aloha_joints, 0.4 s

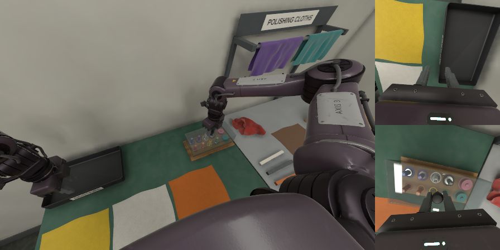R joints 105 55 -124 97 -67 5 114, 483 -319 120, 0 0 -100, 29 -96 1, 27. L joints 119 62 -130 111 -72 7 46, 434 318 172, 0 0 -100, 100 1 0, 39. Torso joints 797. Base. Camera 129 -30 685, 61 -25 -75, -38 -92 0
[2.079, 1.086, -2.276, 1.941, -1.257, 0.124, 0.803, 0.35, 1.830, 0.954, -2.173, 1.691, -1.165, 0.094, 1.990, 0.25, 0.797, 0.000, 0.000, 0.000]

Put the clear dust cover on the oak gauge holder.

[2.079, 1.086, -2.276, 1.942, -1.257, 0.124, 0.803, 0.35, 1.816, 0.953, -2.175, 1.687, -1.152, 0.087, 1.988, 0.00, 0.797, 0.000, 0.000, 0.000]
